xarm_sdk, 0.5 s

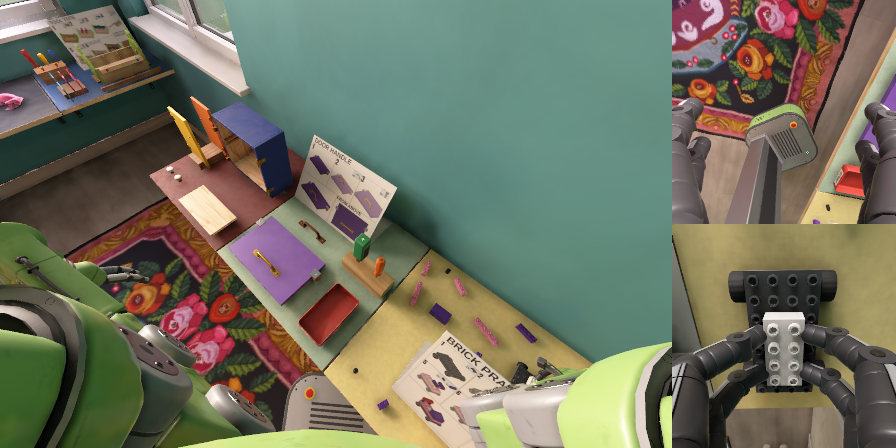R 187 -582 56, 1 0 -100, 77 -63 1, 24, tips 19 -20 145, 18 21 145, -18 20 145, -18 -20 145. L 268 552 327, 0 0 -100, 90 -44 0, 126, tips 18 74 147, 18 -74 147, -18 -74 147, -18 74 147. Base. Camera 101 9 956, 57 4 -82, 8 -100 0
right.set_servo_cartesian([187.1, -582.2, 55.5, 179.6, -0.1, 50.8])
right.set_gripper_position(163)
right.move_thumb(18.5, -19.6, 145.2)
right.move_index(18.4, 20.6, 145.1)
right.move_middle(-18.4, 20.0, 145.1)
right.move_ring(-18.4, -20.3, 145.1)
left.set_servo_cartesian([267.7, 552.5, 326.9, 179.9, 0.2, 63.9])
left.set_gripper_position(850)
left.move_thumb(18.4, 74.0, 146.6)
left.move_index(18.4, -74.1, 146.5)
left.move_middle(-18.4, -74.1, 146.5)
left.move_ring(-18.4, 74.1, 146.5)
base.move(0.0, 0.0, 0.0)

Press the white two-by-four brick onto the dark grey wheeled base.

right.set_servo_cartesian([185.7, -575.0, 40.0, 180.3, -0.7, 50.7])
right.set_gripper_position(65)
right.move_thumb(18.5, 12.4, 127.2)
right.move_index(18.4, -24.4, 117.2)
right.move_middle(-18.4, -24.0, 117.1)
right.move_ring(-18.4, 23.7, 117.2)
left.set_servo_cartesian([268.0, 551.6, 327.6, 180.0, 0.1, 63.9])
base.move(-0.1, 0.0, 0.0)
